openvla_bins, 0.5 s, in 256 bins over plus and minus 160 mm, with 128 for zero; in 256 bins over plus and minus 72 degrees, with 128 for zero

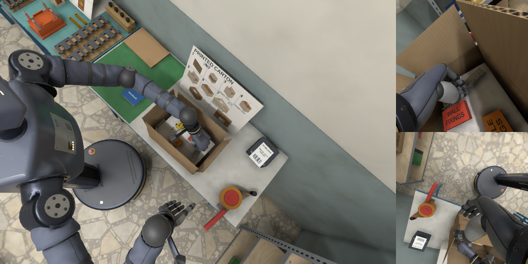R -38 269 754, 62 -23 75, -59 50 64, 42, tips 15 18 124, 21 75 125, 4 75 125, -12 76 122, -28 78 109. L -6 77 1042, -17 33 93, -75 -65 9, 0, tips 15 -39 124, 19 -52 126, 4 -50 125, -12 -47 121, -28 -49 109. Base. Camera 1969, 13 -28 -95

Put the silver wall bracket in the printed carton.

128 128 128 128 128 128 112 128 128 128 128 128 128 128 128 128 128 128 128 128 128 128 134 117 88 128 128 128 74 128 144 128 129 113 127 128 111 129 127 112 128 128 111 128 128 128 128
